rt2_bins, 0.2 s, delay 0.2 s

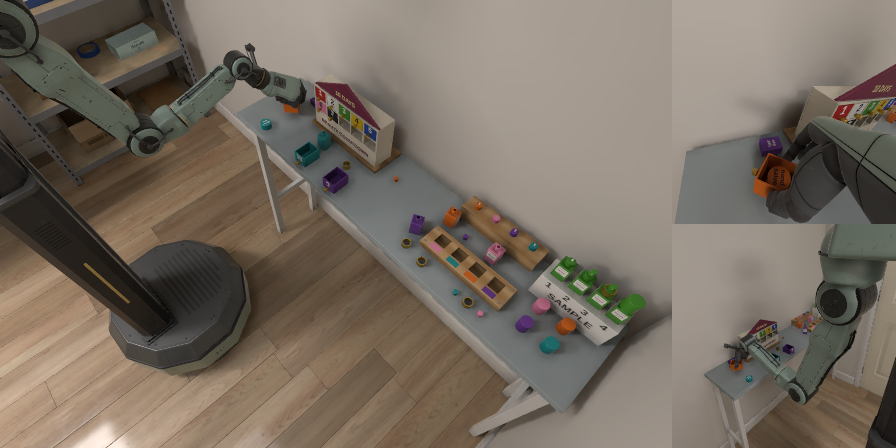R 698 -64 63, 27 25 -93, 67 -74 -1, 27, tips 20 24 149, 20 87 150, 8 54 76, -14 52 68. Base. Camera 31 -1012 1008, 37 41 -83, 72 -69 -2

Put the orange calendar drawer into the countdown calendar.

0 120 123 128 128 128 158 229 128 128 128 128 128 128 128 128 128 128 128 128 128 128 128
